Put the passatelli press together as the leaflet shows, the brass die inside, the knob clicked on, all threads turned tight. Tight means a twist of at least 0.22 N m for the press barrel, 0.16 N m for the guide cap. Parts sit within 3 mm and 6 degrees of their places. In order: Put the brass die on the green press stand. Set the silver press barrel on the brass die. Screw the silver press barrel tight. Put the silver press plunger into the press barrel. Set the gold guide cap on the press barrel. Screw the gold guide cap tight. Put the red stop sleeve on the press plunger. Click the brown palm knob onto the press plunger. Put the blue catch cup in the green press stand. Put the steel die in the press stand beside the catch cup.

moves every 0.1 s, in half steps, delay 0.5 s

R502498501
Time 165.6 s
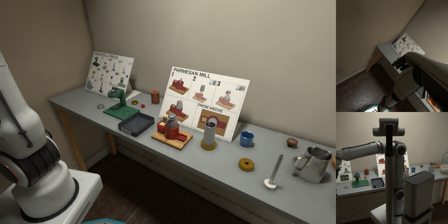C531 R308566412499600500522500598136t521485675i530648677m506649678r482650673l460647646e402505341

hold
Ri501500500m501500500r500485502l500497502
R502500499i503500500m502500500r501441491l502469509
Rm503500500r502417458l509424494
Ri502501500r503432425l510415454
Rr502471436l506449436
Ri501500500r501495468l501487453
Rr501500493l500502483
Rr501500498l501500495
Rr500501498l501500497 B502495500
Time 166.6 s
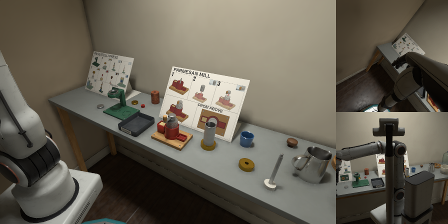C531 R308566412499600500522500598136t521485675i533648677m508649678r484571644l467585648e402505341

Rl501500497 B506484500
B510470500
Rl500501498 B514457499
B517451499
B517452500
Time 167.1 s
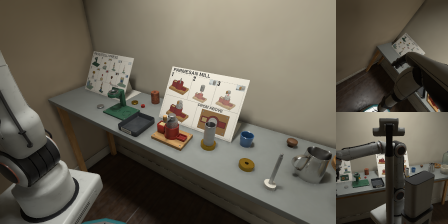C531 R308566412499600500522500598136t521484675i534647678m509649678r486556595l470554588e402505341

R499500502 B515458500
B511468499
B506483500
hold
hold
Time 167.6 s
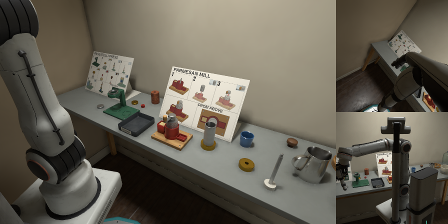C531 R330566414499600501522500598136t521484675i534647678m509649678r486557594l469555585e421505343

hold
hold
R507500504500502500500i500499500
R519506520500510500500t500506501i500494500m500494500
R536512541498520499500t500511501i500490500m500488500
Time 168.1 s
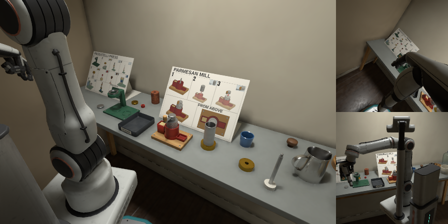C531 R341566416499600500522500598136t521484675i534647678m509649678r486557594l469555585e436505344

R554518565499530498500t500512501i500492499m500488500
R568524584499536496500t500513500i500491499m500488500
R576530592499540496500t500512500i500489500m500488500
R581530598499542496500t500512500i500488500m500488500
R582530598501544496500t500513500i500487500m500488500
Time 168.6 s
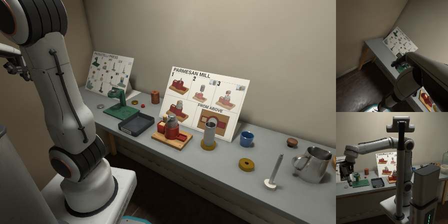C531 R343567419499600500527500596133t521488676i533641679m509645678r486557594l469555585e435505345

R583532596502542494500t500512500i500488500m500488500
R585532597504540495500t500510500i500488500m500488500
R585532597504538495500t500510500i500495500m500489500
R586530593504536495500t500503500i500495500m500495500
R587530591505534495500t500502500m500497500
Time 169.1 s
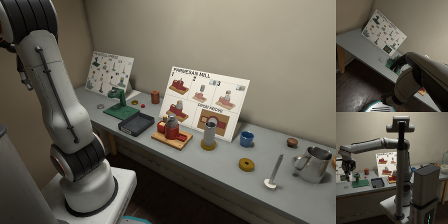C531 R362574442501600497559502581094t522509677i533623678m509625678r486557594l469555585e428505349

R589532591505534497500t500499500i500499500
R590532592507532498500t500506499i500498499m500496499r500500499l501500498
R589534591507530496500t500502500i500499500m501500500r500500501l501500500
R585536588507528498500t500504500i500498500m500499500r501500500l501500500
R583542590507526498500t500499500i500501500m500502500r500500501
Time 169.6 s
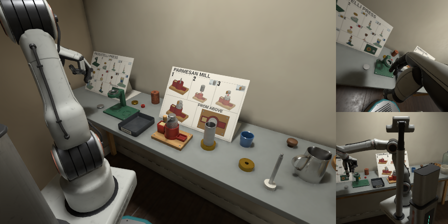C531 R385583468503600496584500554065t522522677i533609678m509609678r486557594l469555585e419508364

R581546589509524498500i500501500m500501500
R579554587508524500500
R580562577508524502500
R585576561506524502500
R584582542503522503500
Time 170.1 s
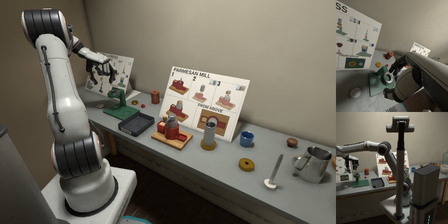C531 R408593494503600498596498528059t522526676i533607678m509607678r486557594l470555585e416516384

R575586523501518502500
R559580510499514502500
R535564502500508500500
R515544498500504500500
R503522497
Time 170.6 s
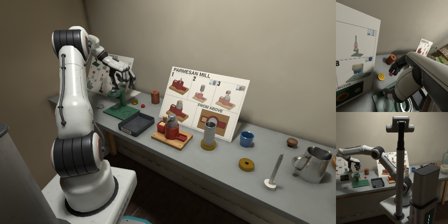C531 R430611515502600501600498505062t522525676i533608678m509608678r486557594l470555585e419531406

hold
hold
hold
hold
hold
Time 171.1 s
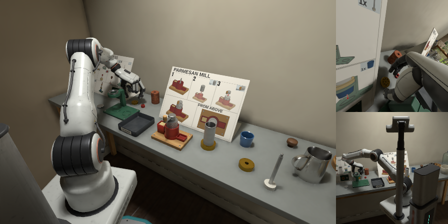C531 R441628517500600499600500495062t522525676i533608678m509608678r486557594l470555585e423539414

R501496496
hold
R503496497
hold
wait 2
R502502499
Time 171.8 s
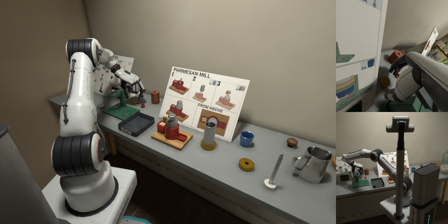C531 R441628517500600500600500495062t522525676i533608678m509608678r486557594l470555585e423539414

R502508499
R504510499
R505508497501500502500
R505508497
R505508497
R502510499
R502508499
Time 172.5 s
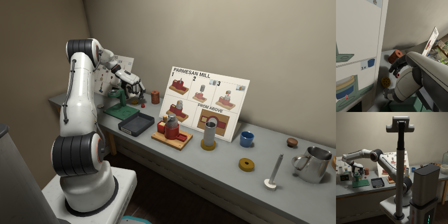C531 R441630517500600500600500495062t522525676i533608678m509608678r486557594l470555585e423540415

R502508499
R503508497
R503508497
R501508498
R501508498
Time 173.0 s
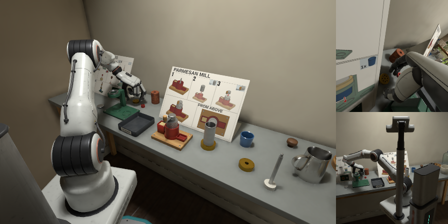C531 R442633517499600500600501495062t522525676i533608678m509608678r486557594l470555585e424540415

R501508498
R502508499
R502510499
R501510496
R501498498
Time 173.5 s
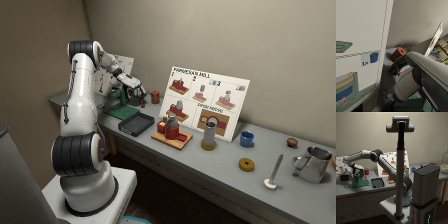C531 R442636517499600500600501496062t522525676i533608678m509608678r486557594l470555585e424541416

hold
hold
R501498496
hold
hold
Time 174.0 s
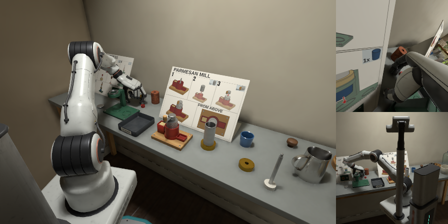C531 R442637517500600501600500495062t522525676i533608678m509608678r486557594l470555585e423541416

hold
R501500498
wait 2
R502478499499498502500i501500500
R501456502499492502500i501500501
R506446516500472500500
R510456530500452500500
R512464537500440500500i499500499
R512468539502436501500
R511474536504436501500
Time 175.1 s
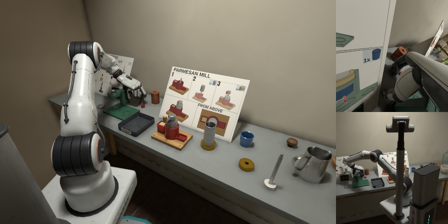C531 R442636517499600500600501496062t522525676i534608678m509608678r486557594l470555585e424541416

R510484532504438501500
R508504523504440501500
R506520516504446501500
R504524509503460503500
R503518505503472503500
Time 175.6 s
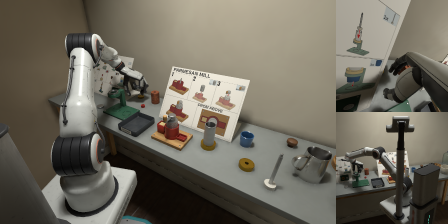C531 R444625525500600498592501539062t522525676i534608678m509608678r486557594l470555585e427533410

R502510501504486501500
hold
hold
hold
R504498499
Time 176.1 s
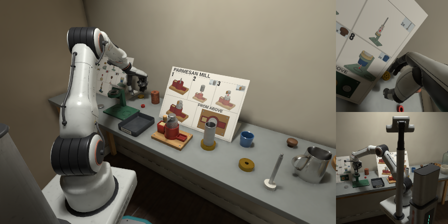C531 R446627532501600498561501579062t522525676i533608678m509608678r486557594l470555585e432529406

R505500504500496500500t500506500i500498500m500497500r500500498l500500499
R506502508499494502500t500501500i500499500m500498500r500500499l500501500
R506504508499496502500t500504500i500498500m500498500
R507504506500496500500t500498500i500499500m500501500r500500501l500500501
R504504507502494501500t500499500
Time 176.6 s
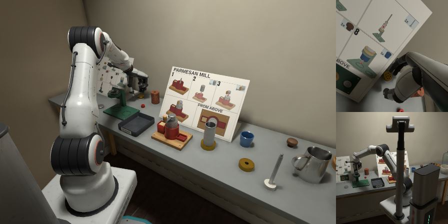C531 R446629532500600500556500583062t522525676i533608678m509608678r486557594l470555585e433528405

R504502507502494501500
R507502506500494500500
R507502506500494500500m500499500
R506504508500496500500
R504502507499496502500
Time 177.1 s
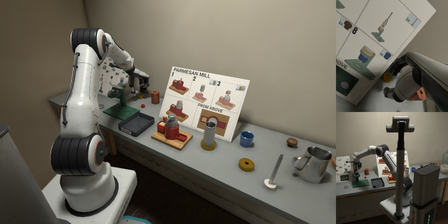C531 R447630534500600499552501585056t522528676i533606678m509606678r486557593l470556585e434530407

R506502508501494502500
R507502506502494501500
R505504505500496500500
R503506505500496500500
R503508503
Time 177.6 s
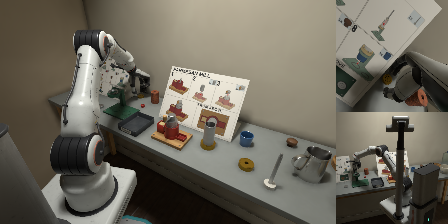C531 R448631537500600499548501588058t522527676i533606678m509606678r486557594l469556585e435532409

R502508499
R501508498m500501500
R501508498
R501508498
R501508498m500502500
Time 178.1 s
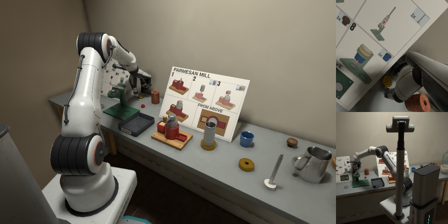C531 R449633539500600499543501590058t522527676i533606678m509606678r486557594l469556585e436534410

R501508498
R501508498
R501498498
Rm499501501
hold
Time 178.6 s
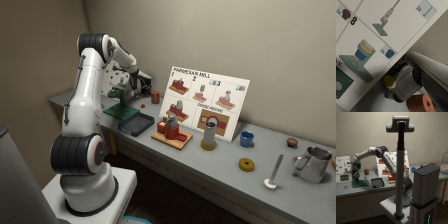C531 R450635539500600499543501590058t522527676i533606678m509605678r486557594l469556585e436534411

hold
hold
hold
hold
R502500499m500500499
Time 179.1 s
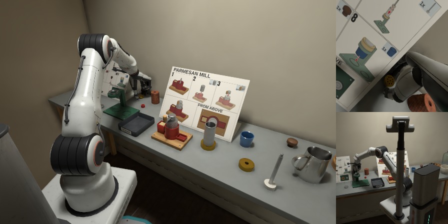C531 R449636539500600499543501590058t522527676i533606678m509607678r486557594l469556585e436535411

hold
Rm501500499
Rm501501500
hold
Rt500502500i500498500m500498500
R501498498t500507500i500493500m500493500
Rt500511500i500489500m500489500
Rt500510500i500489500m500489500
Rt500509500i500489500m500489500
Rt500499500i500501500m499500500l501500499
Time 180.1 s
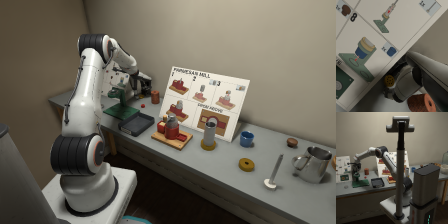C531 R450637539500600499543501590057t522527676i533606678m509605678r486557594l469556585e436535411

Rt500506498i500501499m499499498r500500497l501500497
Rt501512497i499498499m500497498r500500496l501500496
Rt501513497i499495499m500495498r500500496l501501496
Rt501513498i499493499m500492498r500500496l501501496
Rr500500496l501501496
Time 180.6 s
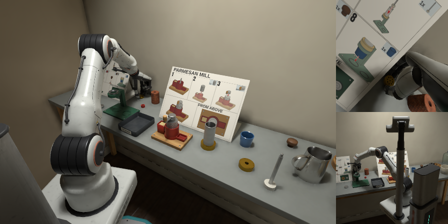C531 R450636539500600499543501590036t522536677i534593678m509593679r486557594l469556585e436535411

Rt500513497i499493498r500501496
Rr500501496l500501497
R501494496r500501496l500501497
R500470494
R497442487500500500500r499501497l500501497
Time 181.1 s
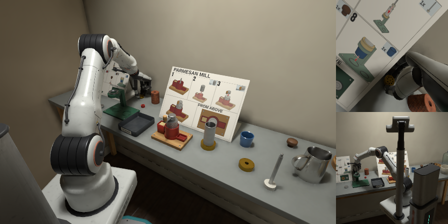C531 R450637539500600499543501590035t522538676i533594678m509594678r486557588l470557579e436535411

R489418459498498499500
R480410432496496501500t501508499i500496500m500495499r499502498l500501498
R472402422498496501500l500501499
R475416435t499493503i501502502m500500502r500498514l501496512
R488458468498498499500t499494503i501500502l501496512
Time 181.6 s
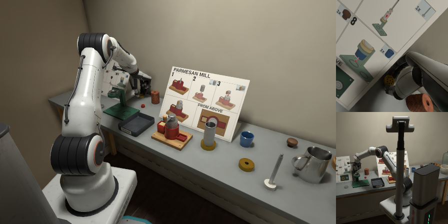C531 R449633539500600499543501590034t521538676i533594677m509594678r486558582l470558575e436534411

Rt499497501i501502500m500502501r500499510
R502504499t500499501i500499500m500501501
Rt500500501i500499500
R501498496500500500500t500497501i500501501m500503501
R507514510t500492500i500507500m500508500
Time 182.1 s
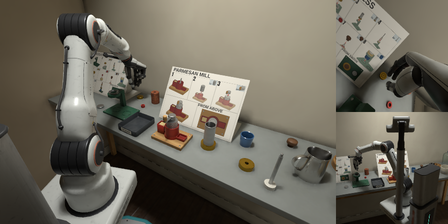C531 R444610523500600499541501591018t522548675i533588678m509586677r486557588l470556580e434519393

R516536525502500501500t500487500i500513500m500513500
R519560543t500488500i500512500m500511500
R516570552502498501500
R511562549504496499500
R509544536504496499500
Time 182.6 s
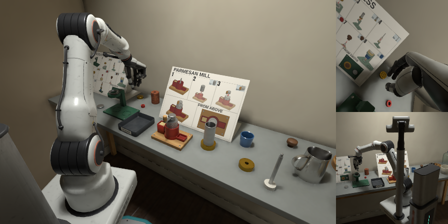C531 R444611523500600498541502591023t521544677i534589678m509589678r486557593l470555584e434519392

R505520518
R503506505
hold
hold
hold
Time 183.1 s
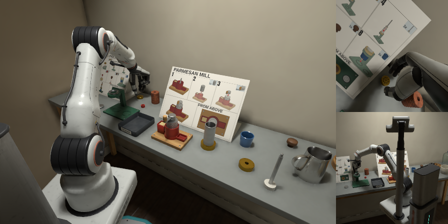C531 R448627536500600498539501592049t521531677i534602678m509602678r486557593l470555584e436528405

R501502498
R501506498
R501508498
R501508498
R501508498499500502500
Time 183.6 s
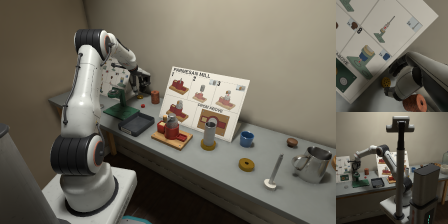C531 R448629537500600499538500592050t521531677i534602678m509602678r486557593l470555584e436531407

R501508498
R501508498
R501508496
R501508496
R502508499
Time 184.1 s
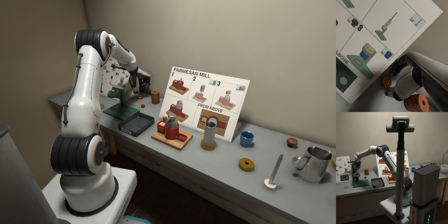C531 R448631537500600499538501592050t521531677i534602678m509602678r486557593l470555584e436531408

R501508498
R501508498
R501508498
R501508498
R501508496
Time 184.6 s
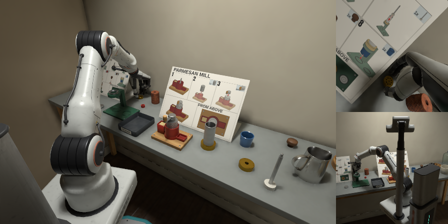C531 R448634537499600499538501592050t521531677i534602678m509602678r486557593l470555584e437532409

R501510496
R501498498
hold
hold
hold
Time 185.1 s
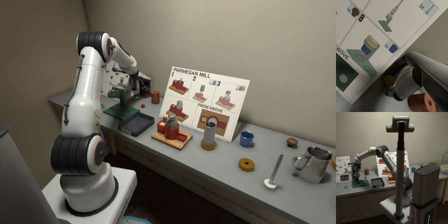C531 R448637537499600499538501592050t521531677i534602678m509602678r486557593l470555584e437533410

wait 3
R501500496
hold
hold
Ri500499500
R502500499498500499500
hold
R501500498
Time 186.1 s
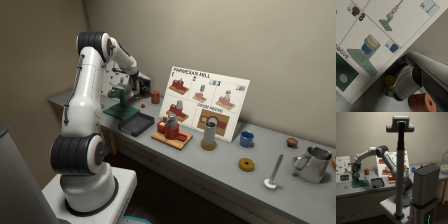C531 R448637537499600499538501592050t521531677i534602678m509602678r486557593l470555584e437533410

Rt500504500i500497500m500497500
Rt500510500i500491500m500491500
Rt500513500i500487500m500487500
Rt500504500i500495500m500497500
Rt501504498i499501499m500500498r500500499l500500499
Rt501510496i499499498m500497497r500500496l501501497
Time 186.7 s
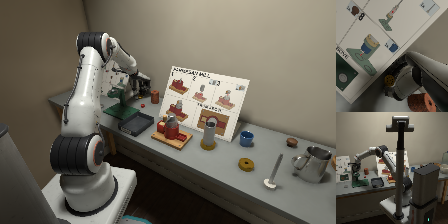C531 R448637537500600499538501592050t521531677i534602678m509602678r486557593l470555584e437533410

Rt501515496i499496498m500494497l501501496
Rt501513497r500500496l501501496
Rt501513497i499494499m500493498r500500496l501501497
Rr500501496l501501497
Rr500501496l500501497
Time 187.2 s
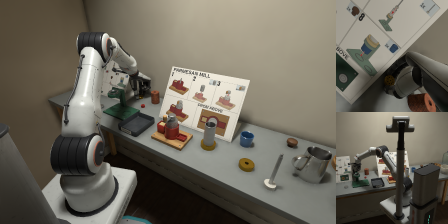C531 R448637537500600499538501592037t521537677i534595678m509596678r486557593l470555584e437533410

R501494496t500513497r500501496l500501497
R502472492
R502442486m500492498r500501496l500501497
R497420458498498501500
R493412427495498503500
